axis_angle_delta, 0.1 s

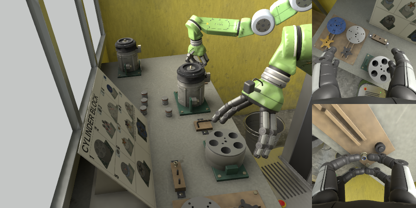R 362 -450 9, -14 -11 -99, 62 -78 0, 13, tips 18 -14 130, 18 15 130, -18 7 130, -18 -5 130. L 591 289 199, 54 9 -84, 21 -98 3, 126, tips 18 74 147, 18 -74 147, -18 -74 147, -18 74 147. Base. Camera 899 689 637, -19 -80 -57, -96 29 -8

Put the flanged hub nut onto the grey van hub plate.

right position: 0.0 -0.1 0.3; rotation: -0.55 0.80 -0.25 0.1; gripper: 0.0; thumb: 0.0 0.6 -0.3; index: 0.0 -1.0 -0.5; middle: 0.0 -0.9 -0.5; ring: 0.0 0.9 -0.5
left position: 0.0 0.0 0.0
base: 0.0 0.0 0.0
